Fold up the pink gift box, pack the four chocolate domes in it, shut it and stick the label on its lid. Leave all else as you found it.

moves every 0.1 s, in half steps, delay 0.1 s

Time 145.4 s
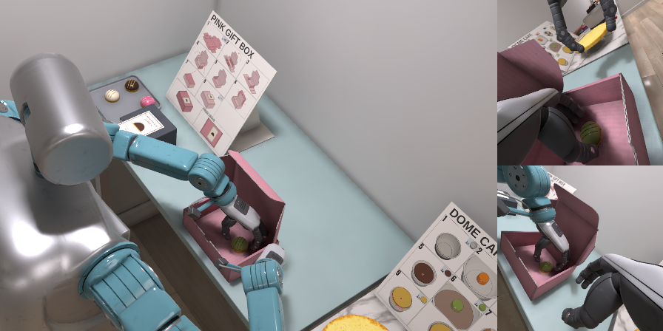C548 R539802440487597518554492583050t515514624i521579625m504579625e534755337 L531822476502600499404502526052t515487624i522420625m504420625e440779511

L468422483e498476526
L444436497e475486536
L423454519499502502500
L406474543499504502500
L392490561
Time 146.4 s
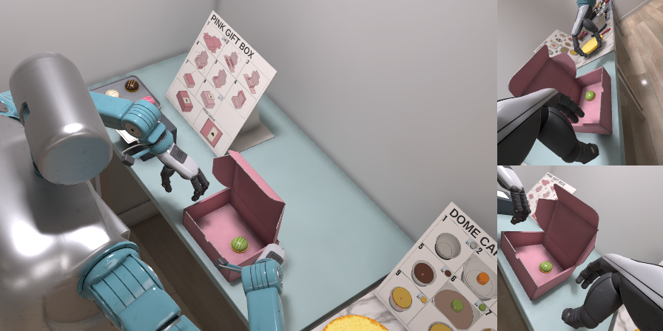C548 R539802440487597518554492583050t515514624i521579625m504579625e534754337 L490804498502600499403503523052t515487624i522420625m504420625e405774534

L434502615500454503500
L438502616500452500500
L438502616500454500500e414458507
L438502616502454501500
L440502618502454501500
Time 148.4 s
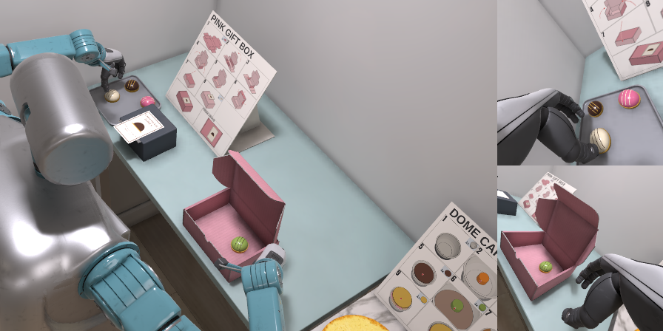C548 R539802440487597518554492583050t515514624i521579625m504579625e534755337 L434815602500600501464501407052t515487624i522420625m504420625e365757536

hold
hold
hold
L497528498
L494554495
L495560496
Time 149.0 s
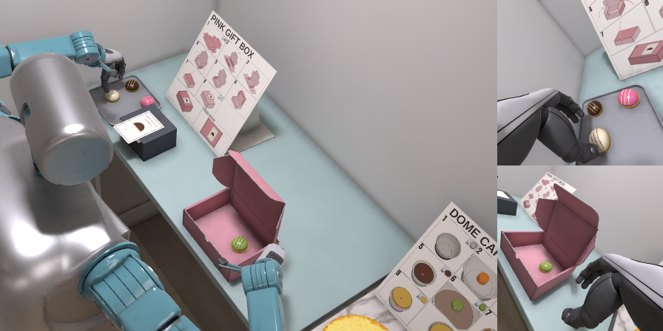C548 R539802440487597518554492583050t515514624i521579625m504579625e534755337 L434817601500600502464502407052t515487624i522420625m504420625e365758536

L498544499
L501526498
hold
hold
hold
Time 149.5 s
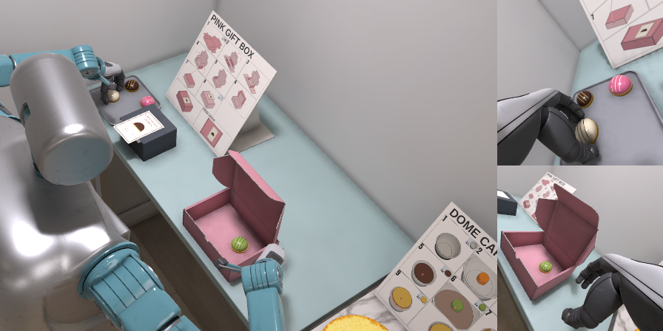C548 R539802440487597518554492583050t515514624i521579625m504579625e534755337 L433826601500600501464501407052t515487624i522420625m504420625e367762535

Lt500495500i499505500m501505500
hold
Li500505500m500505500
Lt500496500i500504500m500505500
Lt500496500i500504500m500504500
Lt500495500i500504500m500505500
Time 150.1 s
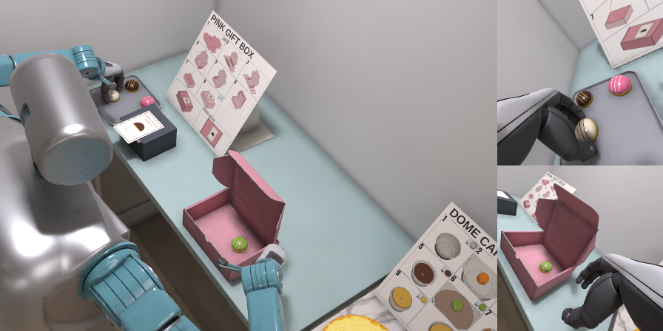C548 R539802440487597518554492583050t515514624i521579625m504579625e534755337 L433826600500600501464501407042t515484624i521426625m504427625e367762535

Lt501500500i500499500m500505500
Lt501498500i500500501m500499500
Lt501494499i500503499m500500499
Lt501491499i500504499m500501499
Li500504499m500503499
hold
L499500502t500493499
L499498502m500502500
L500492500
L500486500
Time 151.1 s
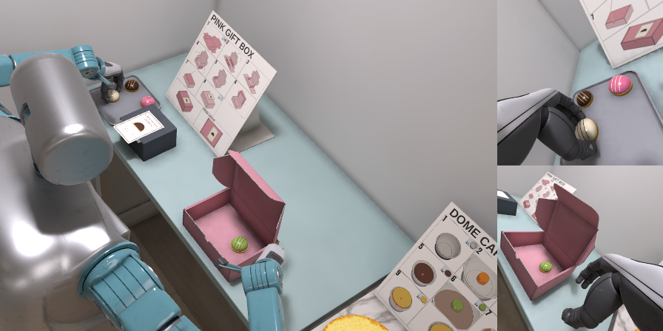C548 R539802440487597518554492583050t515514624i521579625m504579625e534755337 L433826601500600501464501407039t515482624i521427625m504429625e367762535

L500480500
L500476500t501495500i500504500m500502500
L499468502
L500462500m500503500
L500468500t500494499i500505499m500504499
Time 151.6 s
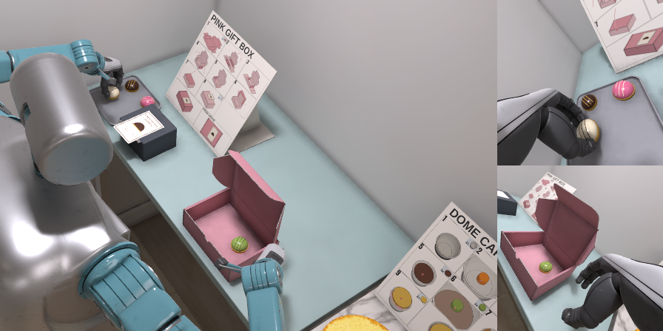C548 R539802440487597518554492583050t515514624i521579625m504579625e534755337 L433821601500600502464502407032t515478624i521430625m504430625e365760535

L500482500m500504499
hold
hold
hold
L500460500
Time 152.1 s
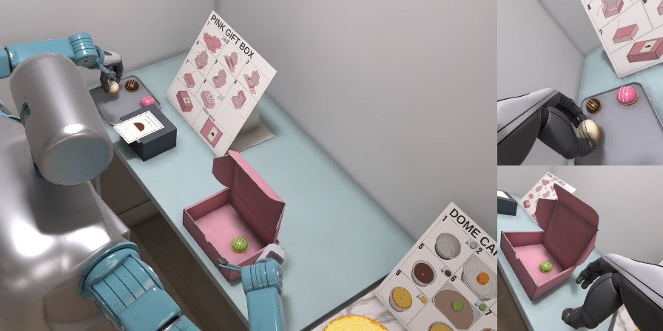C548 R539802440487597518554492583050t515514624i521579625m504579625e534755337 L433816601500600502464502407032t515478624i521431625m504431626e365758536

L504424495498502499500
L515420474498510499500
L529444446500522500500
L545472419500534500500
L555492399500542500500
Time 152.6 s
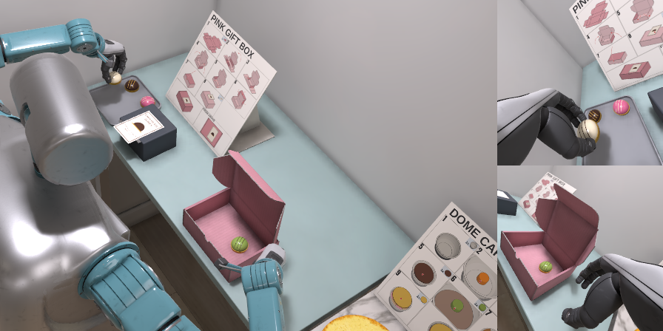C548 R539802440487597518554492583050t515514624i521579625m504579625e534755337 L438802593501600502454502411032t515478624i521431625m504431626e362752536

L561502388500544500500e494494498
L562502386500546500500
L562502386498546499500
L561504385497546500500
L561502388497546500500
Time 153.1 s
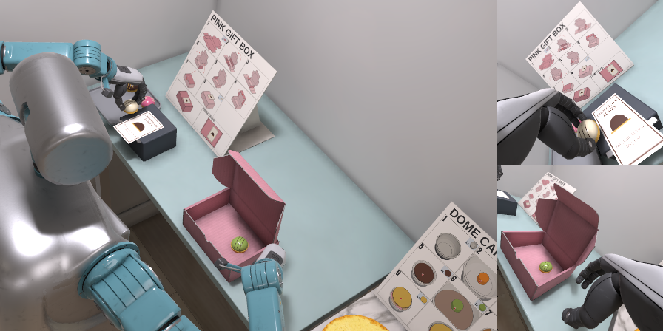C548 R539802440487597518554492583050t515514624i521579625m504579625e534755338 L453802564501600501423502437032t515478624i521431625m504431626e361752536

L561502388498546499500
L561502388498546499500
L561500388500546500500
L562502386500546500500
L562502386498544499500
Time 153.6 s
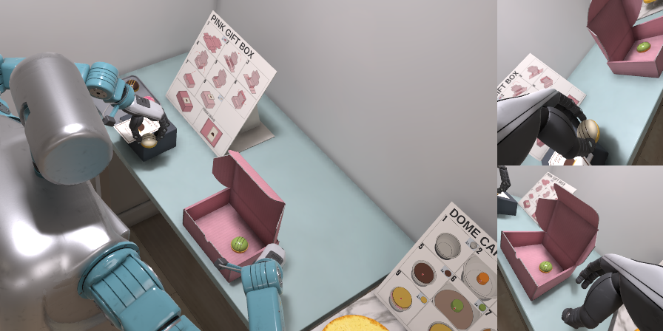C548 R539802440487597518554492583050t515514624i521579625m504579625e534755338 L469802534501600501404502474032t515478624i521431625m504431626e371761537

L561502388498544499500e579532503
L561500388500546500500
L561502388500546500500
L564502390498544499500
L572504404498534499500
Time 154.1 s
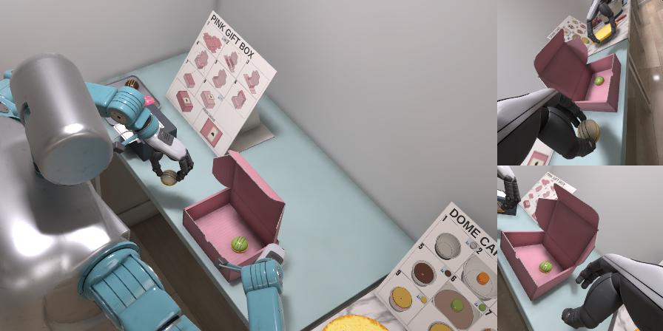C548 R539802440487597518554492583050t515514624i521579625m504579625e534755338 L485803504502600500401502515032t515478624i521431625m504431626e393770537

L584506421500522500500
L595510442500506500500
L596514461500494500500
L590524478498490499500
L579536493498492499500
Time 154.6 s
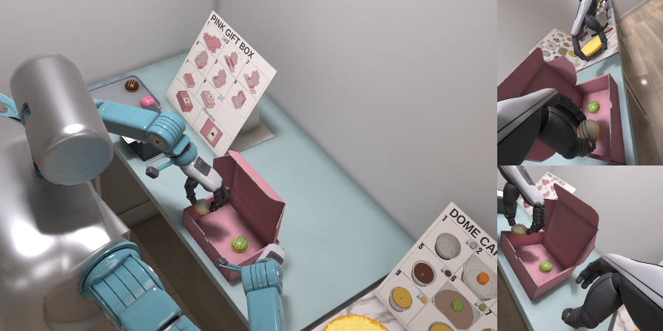C548 R539802440487598518554492583050t515514624i521579625m504579625e534755338 L508805487501600500403501525032t515478624i521431625m504431626e421775528

L560554511
L541566522
L523564520
L510554513
L504546505
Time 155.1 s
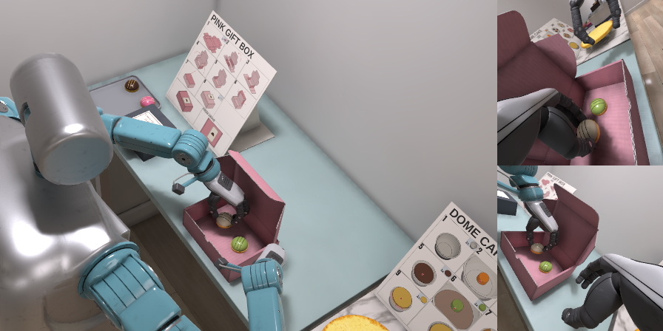C548 R539802440487597518554492583050t515514624i521579625m504579625e534755338 L520820489501600499403501523032t515478624i521431625m504431626e429779521

L500538503
L500522500
hold
L500502500
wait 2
Lt500497500i500502500m500502500
Lt500500501i500500501m500499500
Lt500501500i500499500
Lt500501500i500498500m500498500
Lt500502499i500498499m500497500
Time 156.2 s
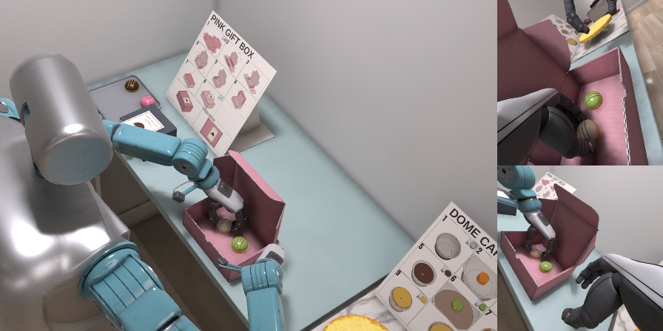C548 R539802440487597518554492583050t515514624i521579625m504579625e534755337 L521826490502600499403502523034t515479625i522430626m504431626e428781519

Lt500503500i500497500m500497500
Lt500509500i500491500m500490500
hold
Lt500504500
hold
hold
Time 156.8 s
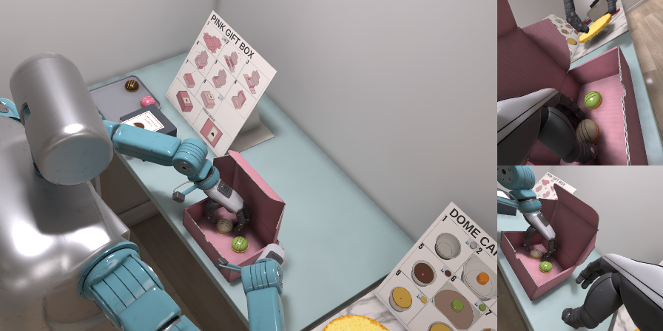C548 R539802440487597518554492583050t515514624i521579625m504579625e534755337 L521826490502600499403502523053t515487624i522420625m504420626e428781519

hold
L500484500
L498456499
L491432493e503474520
L477424484e497474523
L458430483e485480526
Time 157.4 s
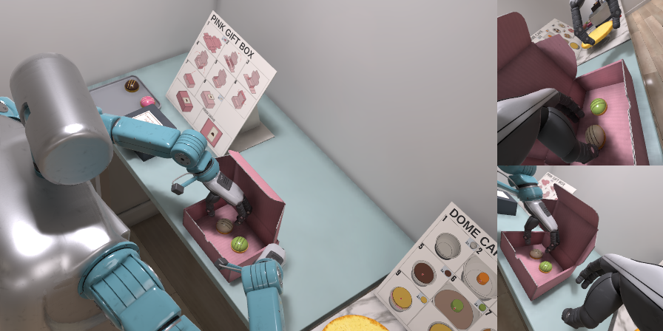C548 R539802440487597518554492583050t515514624i521579625m504579625e534755337 L519816489502600499403502523053t515487624i522420625m504420626e429779521

L436442491500504500500
L414458510500508500500
L395476528500510500500
L395490551500498503500
L412498578500476503500
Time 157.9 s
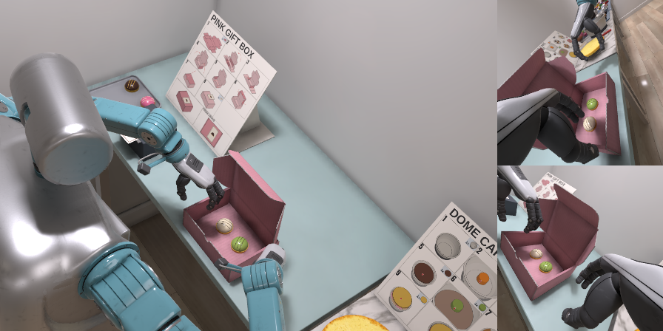C548 R539802440487597518554492583050t515514624i521579625m504579625e534755337 L499804491503600500404503527053t515487624i522420625m504420626e416775530

L434502598499458502500
L451502609499446502500
L462502612499440502500
L466502613500436500500
L468502614502436501500
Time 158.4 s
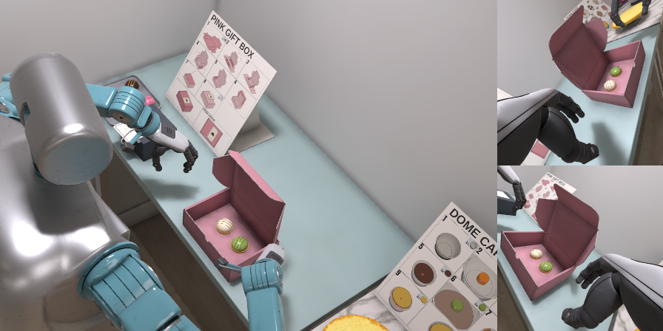C548 R539802440487597518554492583050t515514624i521579625m504579625e534755337 L484804517502600499401502484053t515487624i522420625m504420626e392772536

L466502616502438501500
L465502614502438501500e474484505
L465502614502438501500
L466500613500438500500
L466502613500438500500
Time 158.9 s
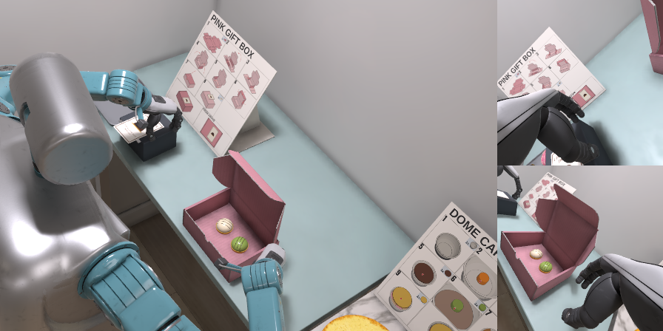C548 R539802440487597518554492583050t515514624i521579625m504579625e534755337 L475805548501600500426501433053t515487624i522420625m504420626e384769537

L466500613502436501500
L466500613502438501500
L466500613502438501500
L466502613502438501500
L468504610502440501500e542492507
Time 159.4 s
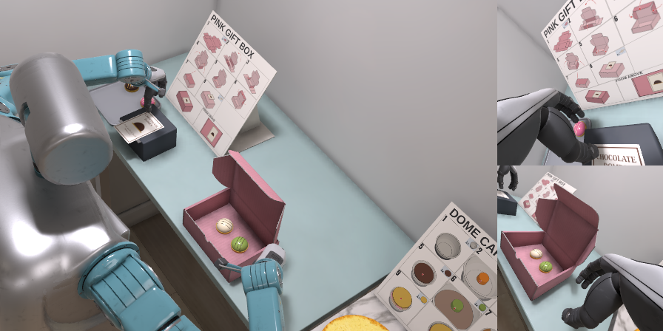C548 R539802440487597518554492583050t515514624i521579625m504579625e534755337 L466805578500600501474501403053t515487624i522420625m504420626e387768537

L472512602502444501500e548490507
L479530580502456501500
L489554544503476500500
L496556515503492500500
L500532503
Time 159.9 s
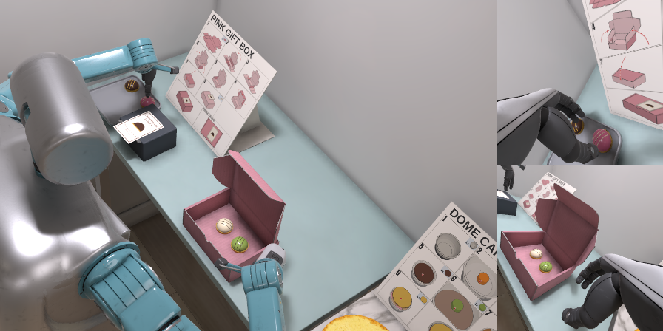C548 R539802440487597518554492583050t515514624i521579625m504579625e534755337 L460813597500600501512501401053t515487624i522420625m504420626e398768538

hold
L503500500500500500500
L501500498
L501504498
L498528499
L497552498
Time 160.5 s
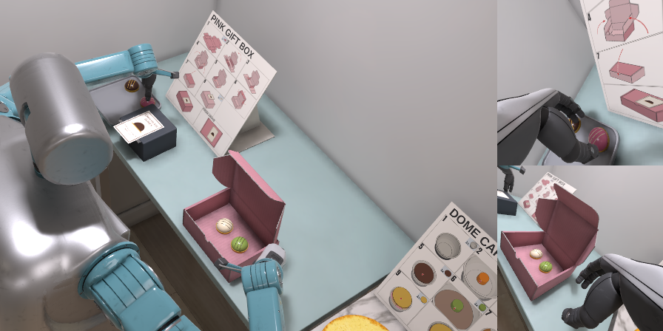C548 R539802440487597518554492583050t515514624i521579625m504579625e534755337 L460815597500600501512501401053t515487624i522420625m504420626e398769537

L497556498
L498544499
L498526499
Lt501500500
hold
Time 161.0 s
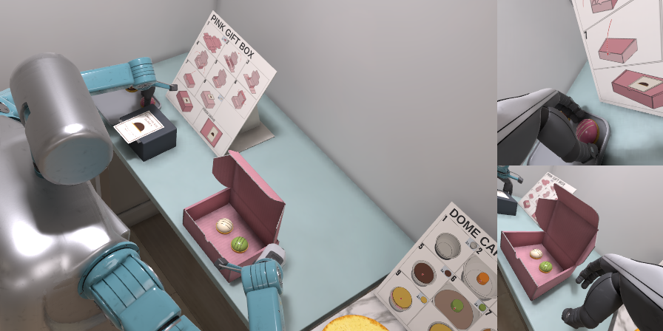C548 R539802440487597518554492583050t515514624i521579625m504579625e534755337 L460826597500600501512501401051t514486624i522420625m504420626e399773535

L501502498
hold
Lt501495500i499505500m500506500
hold
Li500505500m500506500
Lt501496500i500505500m500506500
Lt501496500i500502500m500506500
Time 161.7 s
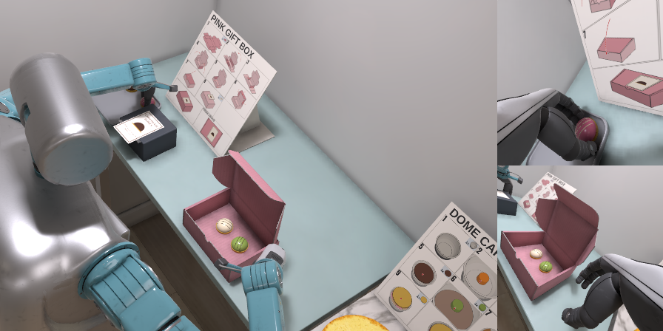C548 R539802440487597518554492583050t515514624i521579625m504579625e534755337 L460826597500600501512501401042t514482624i521425625m504426626e399773535

Lt501501500i500499500m500506500
Lt501497500i500502500m500501500
Lt501493499i500505499m500501499
Lt500491499
Li500505499m500503499
L500500500
L499498502
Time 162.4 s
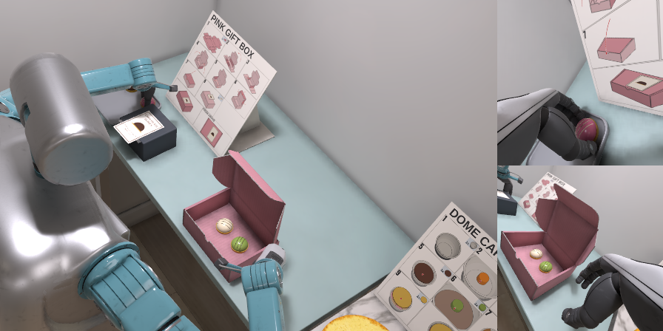C548 R539802440487597518554492583050t515514624i521579625m504579625e534755337 L460826597500600501512501401039t515482624i521427625m504429626e399773535

L499492502
L499486502
L502480501
L502476501
L500468500
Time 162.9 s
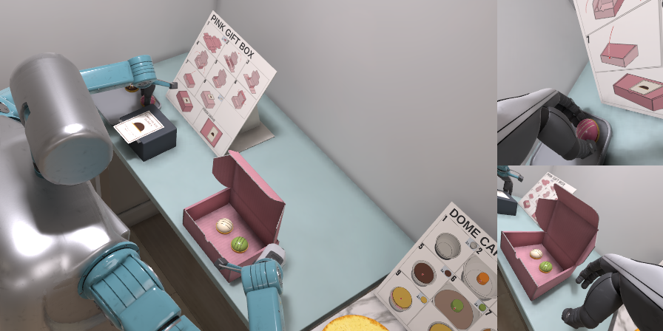C548 R539802440487597518554492583050t515514624i521579625m504579625e534755337 L460823597500600501512501401036t515480624i521428625m504430625e398773535

L500462500
L500468500
L500484500
L500496500
hold
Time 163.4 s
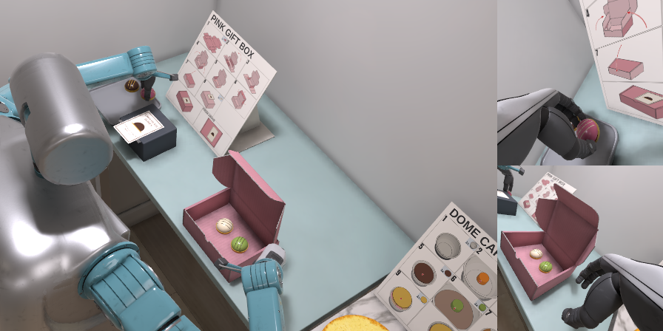C548 R539802440487597518554492583050t515514624i521579625m504579625e534755337 L460816597500600501512501401036t515480624i521428625m504430625e398771536

hold
L500462500e495482509
L501426496500502500500e491470515
L507422475500514500500
L515442451500528500500
L524468423500544500500
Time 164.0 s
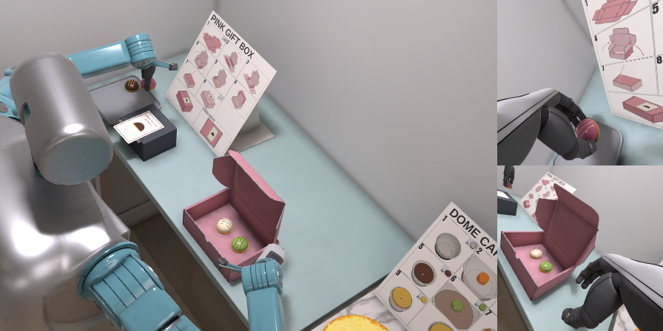C548 R539802440487597518554492583050t515514624i521579625m504579625e534755337 L461804594500600502505502400036t515480624i521428625m504430625e396766539

L531490400500556500500
L534502387499560502500
L535504386499562502500
L536504384497564500500e475500496
L535504386498564499500e481498498
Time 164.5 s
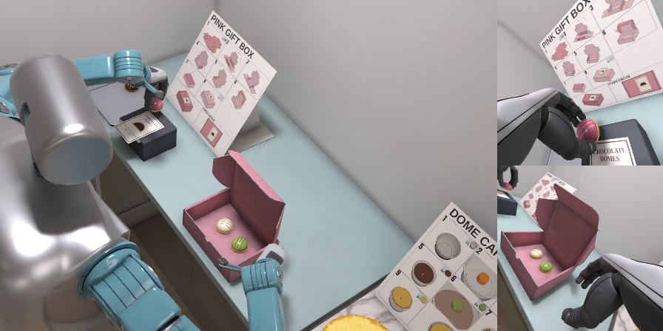C548 R539802440487597518554492583050t515514624i521579625m504579625e534755337 L469801567500600502456502410036t515480624i521428625m504430625e386768538

L535502386498564499500
L535504386497564500500
L537502387497564500500
L537502387498562499500
L537502387498562499500
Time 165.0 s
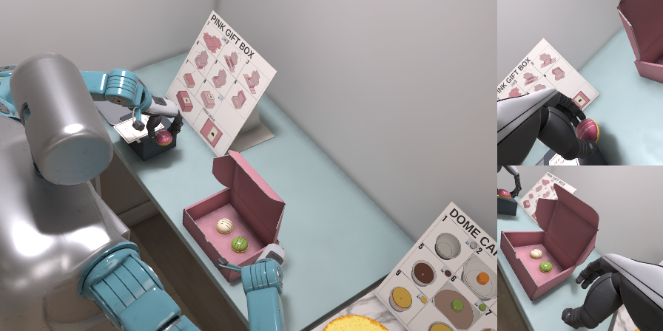C548 R539802440487597518554492583050t515514624i521579625m504579625e534755337 L478802537501600501414502449036t515480624i521428625m504430625e385769537

L537504387500562500500
L535502386500562500500
L537500387498562499500
L537502387497562500500
L542502391497560500500e571506489
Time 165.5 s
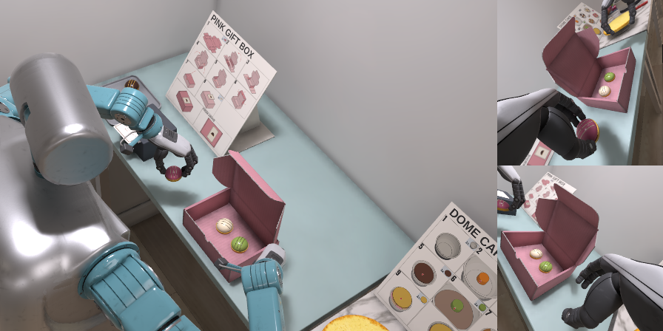C548 R539802440487597518554492583050t515514624i521579625m504579625e534755337 L487802507502600500400502503036t515480624i521428625m504430625e396773535

L553504399500554500500e583504484
L566506412500544500500
L576506425498536499500
L579506434498530499500
L578506439500526500500
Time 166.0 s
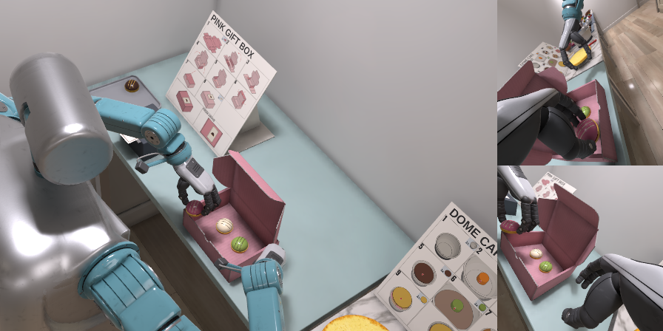C548 R539802440487597518554492583050t515514624i521579625m504579625e534755338 L503804483501600499410501544036t515480624i521428625m504430625e418774530

L575508439500524500500
L569518447500522497500
L553534458500518497500
L531554476498510499500t500493499i499504500m501503499
L511568493500504500500
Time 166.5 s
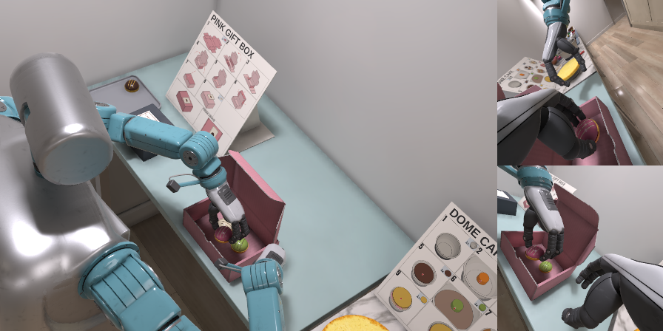C548 R539802440487597518554492583050t515514624i521579625m504579625e534755338 L520809469501600499421502561036t515480624i521428625m504430625e438774518

L500566500
L500552500i500505499
L500544500t501496500i500504499m500503500
L500536500t500501501i501501501m500501501
L498522499t500499501i501502501m500503501
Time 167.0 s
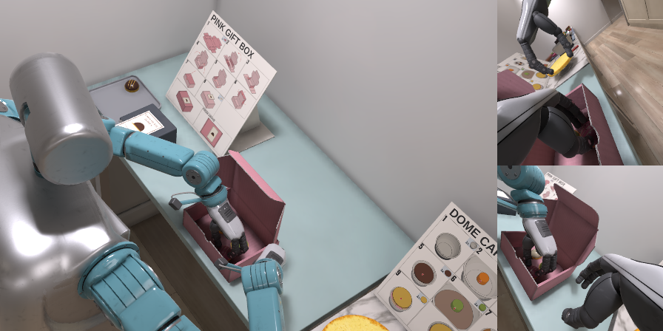C548 R539802440487597518554492583050t515514624i521579625m504579625e534755337 L521824469501600499421502561024t515473624i521434625m505434625e437779514

L497516500t500503501i500497501m500504501
Lm500505500
Lt501498500i500504499m500500499
Lt501494499i500507498m500501498
Lm500501499
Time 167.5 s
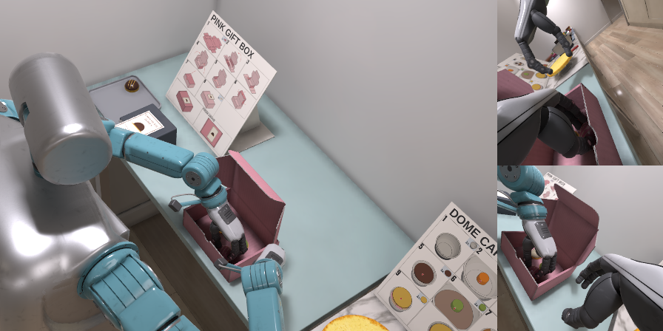C548 R539802440487597518554492583050t515514624i521579625m504579625e534755337 L521824469502600499421502562024t514474624i521434625m504436625e437780513

Li500504499
R504500501
hold
Lm500502499
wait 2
Lt501498500i500502500m500501500
Lt500500501i500501500m500500501
Lt500501500i500499500m500499500
Lt500502500i500498500m500498500
Lt500503500i500497500m500497500
Lt500504500i500497500m500496500
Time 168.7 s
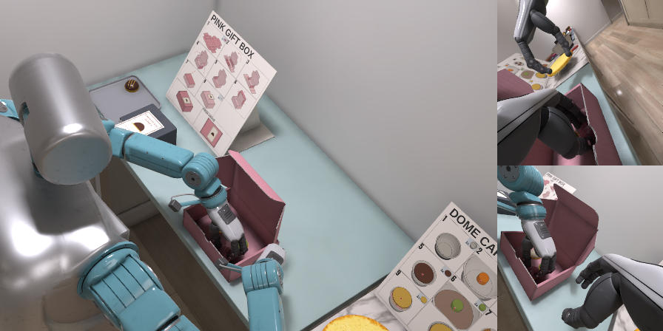C548 R539802440487597518554492583050t515514624i521579625m504579625e534755338 L521824469502600499421502562026t514474623i521433625m504434625e437780513

Lt501512501i500490500m500489500
Lt501517502i500488500m500487500
Lt501514501
Lt500504500m500496500
Lt500498500
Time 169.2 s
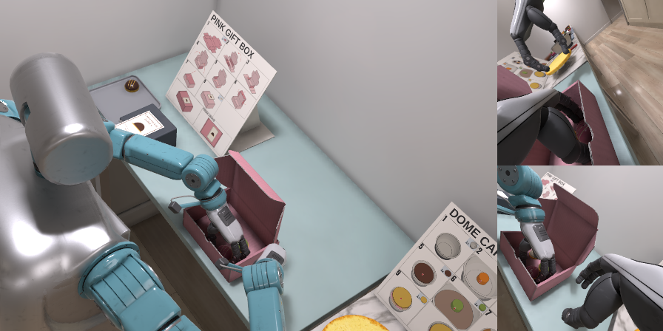C548 R539802440487597518554492583050t515514624i521579625m504579625e534755338 L521826469501600499421501561055t515490624i522420625m504420625e436780513

R500500500
L500482500
L500452500t500499500
L502424501
L499412502
L481422515500494500500e493468535
